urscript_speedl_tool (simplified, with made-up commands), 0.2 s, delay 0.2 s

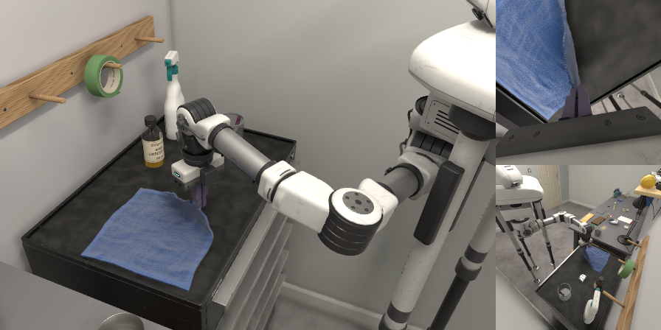R -81 663 774, 1 100 1, 72 -1 70, 3. Camera 754, 3 58 81, 100 -5 0

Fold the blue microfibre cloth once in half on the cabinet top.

speedl(in_tool([-0.010, 0.101, 0.085, 0.00, 0.00, 0.00]), a=5)
rq_move(252)
